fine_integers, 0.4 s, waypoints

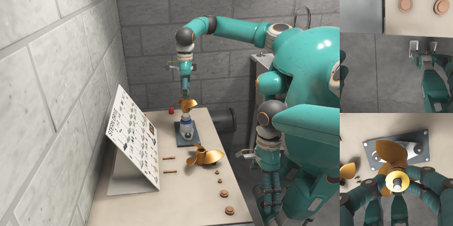R 443 -154 1003, 2 1 -100, -12 -99 -1, 23, tips 0 -21 145, 12 19 146, -12 20 146. L 276 308 907, 0 0 -100, 0 -100 0, 126, tips 0 75 145, 12 -74 147, -12 -74 147. Base. Camera 535 842 1453, -2 -88 -47, -100 5 -5
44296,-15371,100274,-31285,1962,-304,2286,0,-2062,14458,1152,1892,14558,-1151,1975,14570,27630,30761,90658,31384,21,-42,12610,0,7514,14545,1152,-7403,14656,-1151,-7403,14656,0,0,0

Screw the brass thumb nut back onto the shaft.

44020,-15513,100316,-30814,-6135,-243,3084,0,-2360,14489,1152,2360,14574,-1151,2354,14577,27619,30742,90670,31386,20,-40,12610,0,7514,14545,1152,-7403,14656,-1151,-7403,14656,-6,17,1
